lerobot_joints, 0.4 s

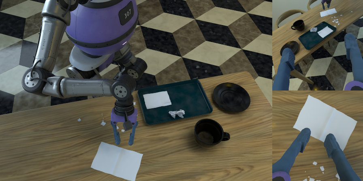R joints 29 59 -25 102 -144 97 80, 500 -518 88, 25 -41 -88, -88 -47 -3, 30. L joints 30 33 -7 130 -91 78 -17, 410 118 302, 26 -90 -35, -96 -28 -1, 100. Torso joints 168. Camera 734 -800 892, -32 49 -81, 84 54 0
{"right_j1.pos": 29.3, "right_j2.pos": 59.1, "right_j3.pos": -24.8, "right_j4.pos": 101.6, "right_j5.pos": -143.6, "right_j6.pos": 97.5, "right_j7.pos": 80.3, "right_grip.pos": 30, "left_j1.pos": 30.0, "left_j2.pos": 33.3, "left_j3.pos": -7.3, "left_j4.pos": 130.5, "left_j5.pos": -91.1, "left_j6.pos": 77.6, "left_j7.pos": -16.7, "left_grip.pos": 100, "t1.pos": 168.1}

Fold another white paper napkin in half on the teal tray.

{"right_j1.pos": 35.5, "right_j2.pos": 61.3, "right_j3.pos": -32.8, "right_j4.pos": 96.0, "right_j5.pos": -143.5, "right_j6.pos": 99.6, "right_j7.pos": 90.2, "right_grip.pos": 30, "left_j1.pos": 29.7, "left_j2.pos": 33.3, "left_j3.pos": -7.3, "left_j4.pos": 130.5, "left_j5.pos": -91.2, "left_j6.pos": 77.5, "left_j7.pos": -16.9, "left_grip.pos": 100, "t1.pos": 169.5}
